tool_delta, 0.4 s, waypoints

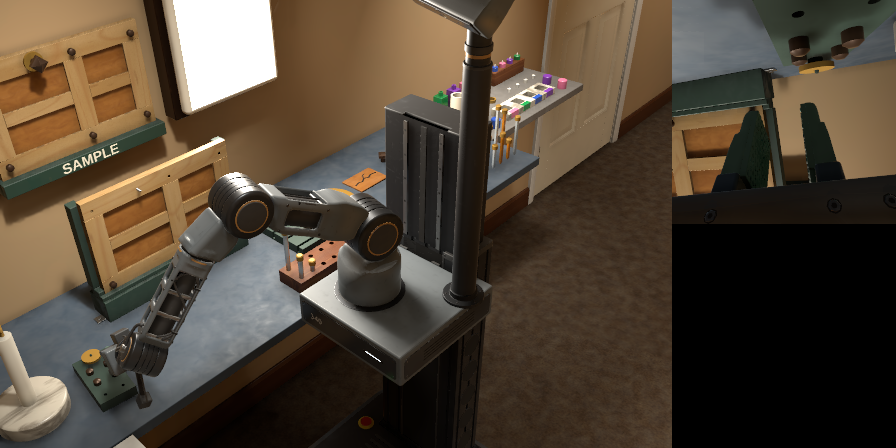R -506 1049 1118, -52 55 65, -77 2 -64, 28. Base. Camera 1964, -3 56 83, 100 5 0

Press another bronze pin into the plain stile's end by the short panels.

R522559486500510503500 B500500500
